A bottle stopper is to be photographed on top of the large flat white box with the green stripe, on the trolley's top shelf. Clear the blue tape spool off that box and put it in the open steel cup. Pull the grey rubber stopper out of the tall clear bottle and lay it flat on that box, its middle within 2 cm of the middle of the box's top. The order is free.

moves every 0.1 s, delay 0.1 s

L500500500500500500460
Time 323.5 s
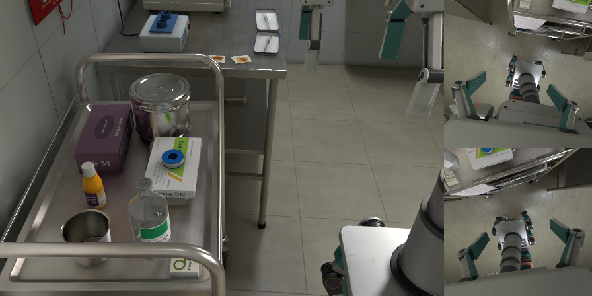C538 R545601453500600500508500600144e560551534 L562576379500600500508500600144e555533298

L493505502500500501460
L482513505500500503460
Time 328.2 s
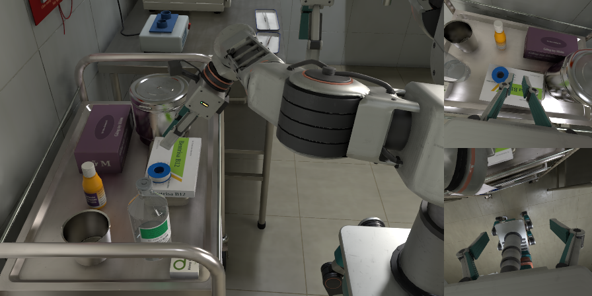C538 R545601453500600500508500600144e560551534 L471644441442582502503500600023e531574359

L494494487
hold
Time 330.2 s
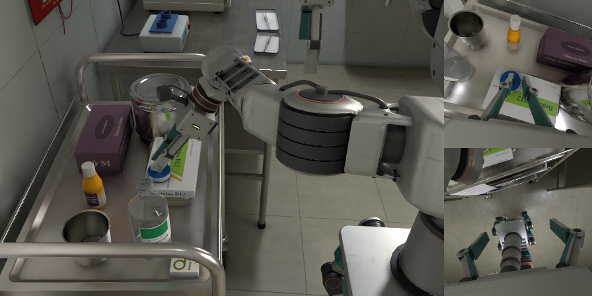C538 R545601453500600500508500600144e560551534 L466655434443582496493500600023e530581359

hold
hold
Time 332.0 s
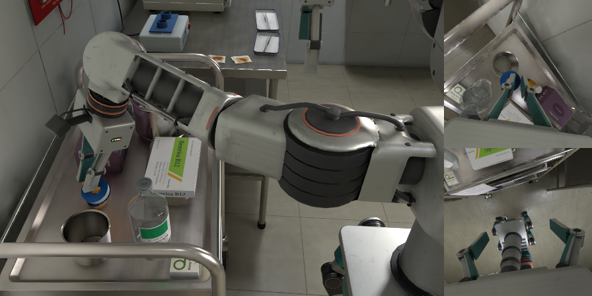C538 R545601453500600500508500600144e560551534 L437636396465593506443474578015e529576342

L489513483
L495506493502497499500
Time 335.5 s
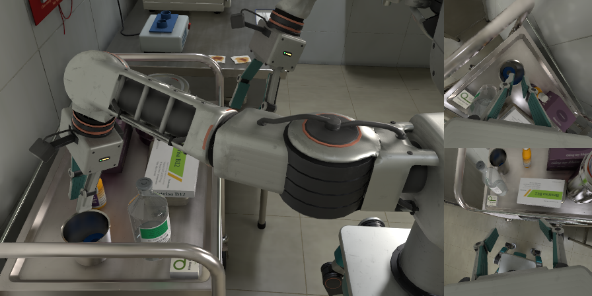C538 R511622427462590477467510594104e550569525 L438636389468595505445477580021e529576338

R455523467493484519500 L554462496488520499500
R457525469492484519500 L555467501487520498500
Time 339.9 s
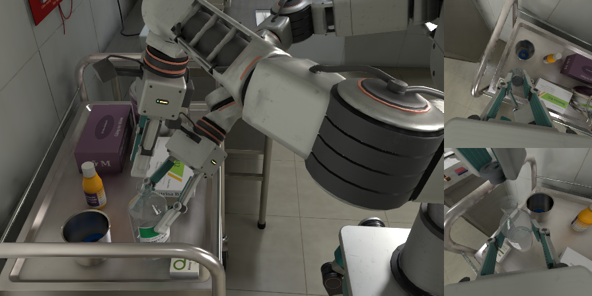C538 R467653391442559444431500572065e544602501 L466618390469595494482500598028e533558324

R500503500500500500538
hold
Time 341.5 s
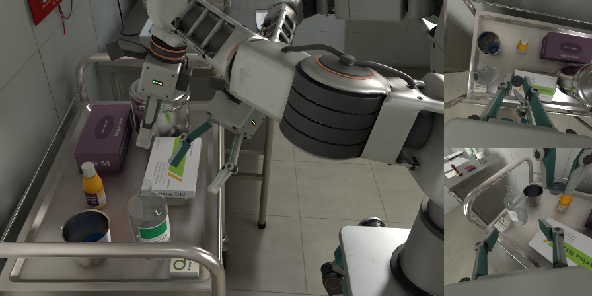C538 R489645413443559443429500570103e554597529 L465627422470595502509501600028e530565350

R544506547500495499500 L518549545500516500500e501535525
R544508547500495499500 L517551538500517500500e501535520
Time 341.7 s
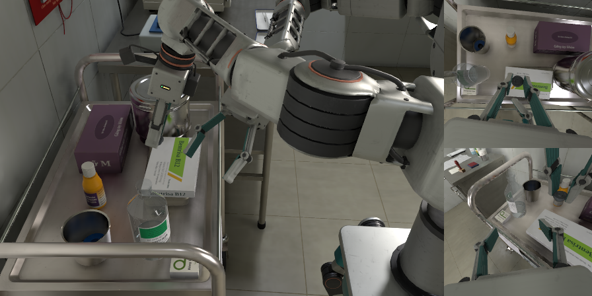C538 R496645420444559442427499569103e559597538 L467635431470595505518501598028e530570355

R541507544500496499500 L513547527501515500500
R536505538500497499500 L508538516501512500500
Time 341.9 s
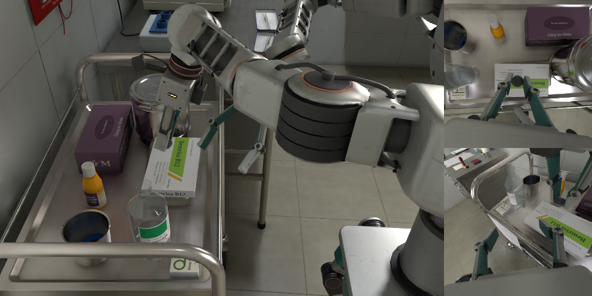C538 R503646428446559440425500567103e566596547 L470644438471595507527501596028e530576359

R527503528500497500500 L504529507501508500500
R516502516 L502522502
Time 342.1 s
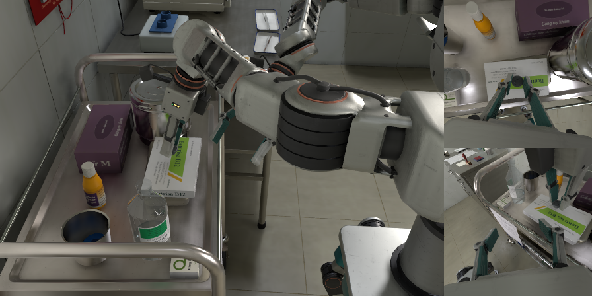C538 R511647437447559439424500565103e576595556 L472652442471595510536501593028e531582361

L501516500
hold
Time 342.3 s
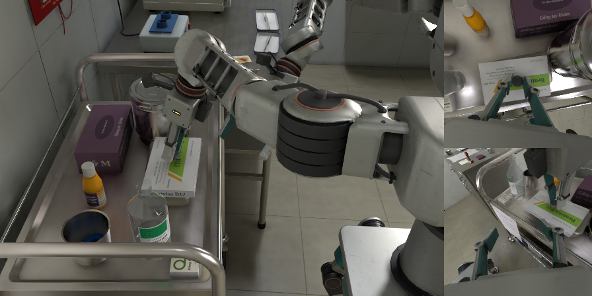C538 R514647439448559438423500564103e577595557 L473655442472595511538500593028e531583361

hold
hold
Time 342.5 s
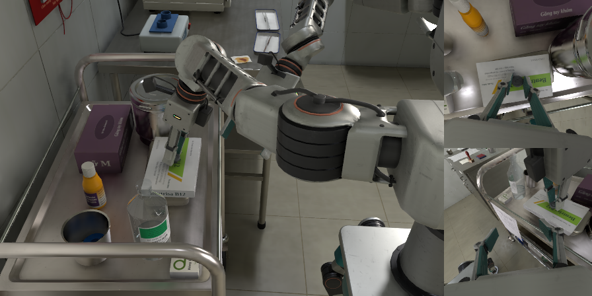C538 R514648439448559438423500564103e578595557 L473657442472595512538500592028e531584360

L500500500
hold
L499500500500500500528
hold
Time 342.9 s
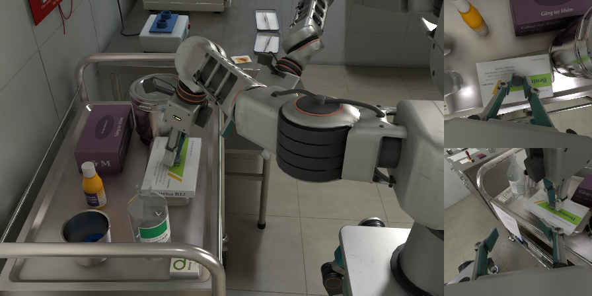C538 R514648439448559438423500564103e578595557 L473657442472595512538500593028e531584360

hold
hold
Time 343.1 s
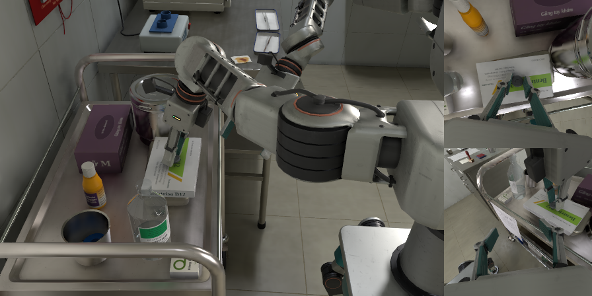C538 R514648439448559438423500564103e578595557 L473657442472595512538500593038e531584361

hold
hold
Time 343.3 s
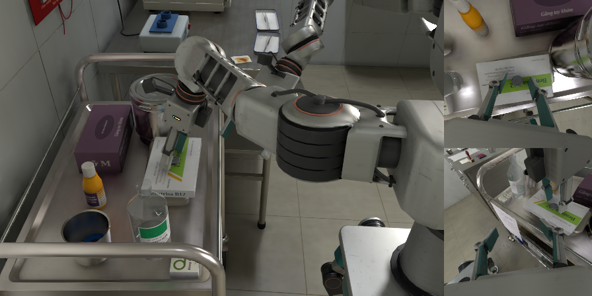C538 R514647439448559438423500564103e578595557 L473657442472595512538500593057e531584361

L500498500
L500490500
L501480500
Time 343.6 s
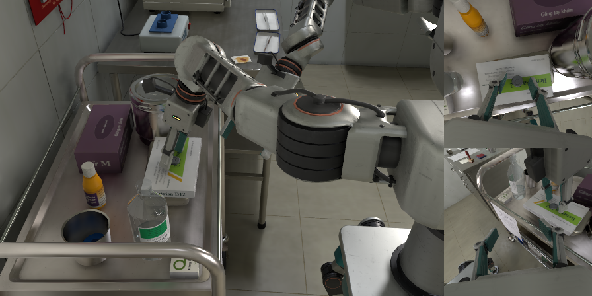C538 R514648439448559438423500564103e578595557 L473656442472595512538500593057e531584361

L501470500
L502463499
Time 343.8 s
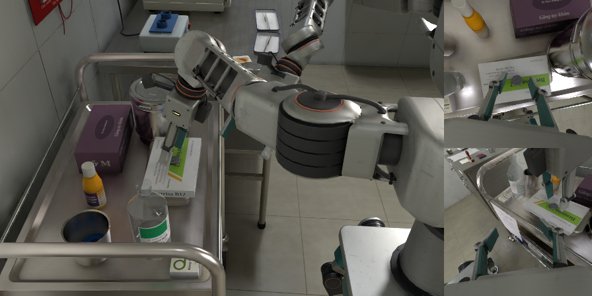C538 R514647439448559438423500564103e578595557 L473653442471595512538500592057e531583360

L504456498
L506452498
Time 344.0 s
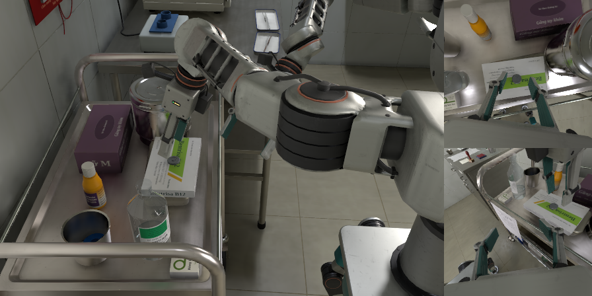C538 R514647439448559438423500564103e578595557 L473647442471595512538500592057e530579360

L507453498
L505460498
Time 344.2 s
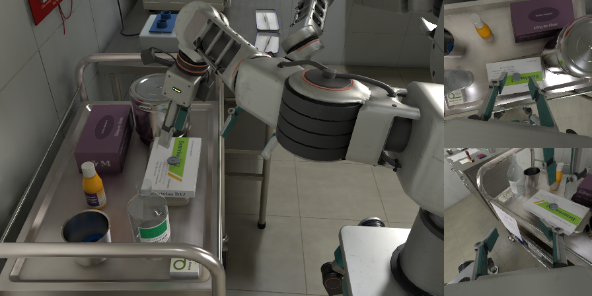C538 R514647439448559438423500564103e578595557 L474638442471595512538500593057e530574359

L503474499
hold
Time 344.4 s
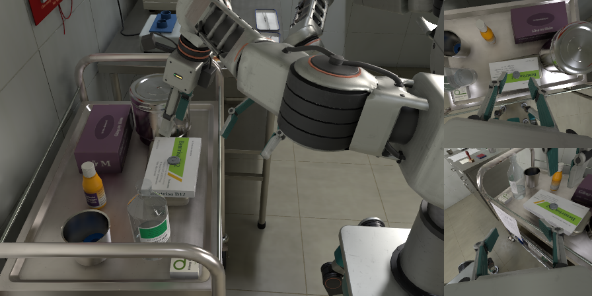C538 R514647439448559438423500564103e578595557 L475632441471595512538500592057e531569358

hold
hold
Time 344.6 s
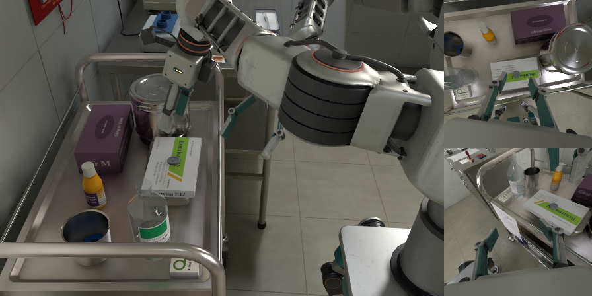C538 R514648439448559438423500564103e578595557 L475630441472595512538500592057e531567358

hold
hold
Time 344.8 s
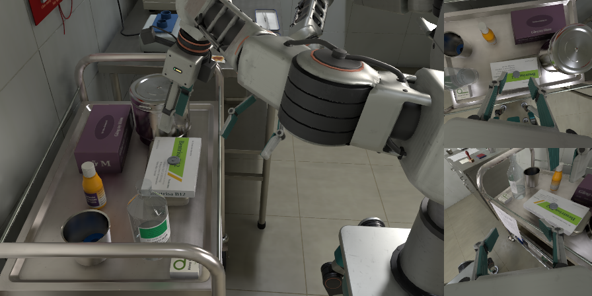C538 R514648439448559438423500564103e578595557 L475630441472595512538500592057e531567358

hold
hold
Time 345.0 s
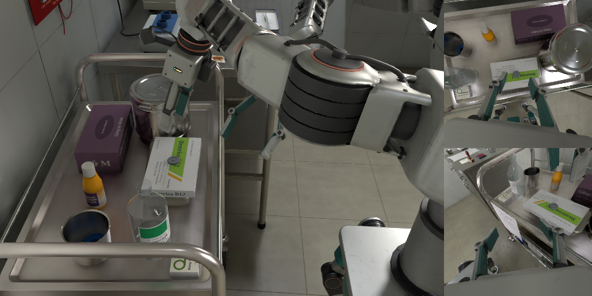C538 R514647439448559438423500564103e578595557 L475630441472595511538500593057e531567358

hold
hold
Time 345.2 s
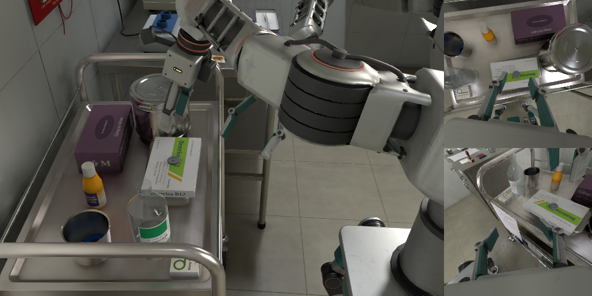C538 R514647439448559438423500564103e578595557 L475630441472595511538500593057e531567358

hold
hold
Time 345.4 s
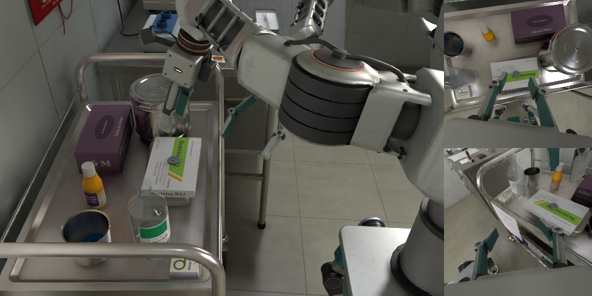C538 R514647439448559438423500564103e578595557 L475630441472595511538500593057e531567358

done
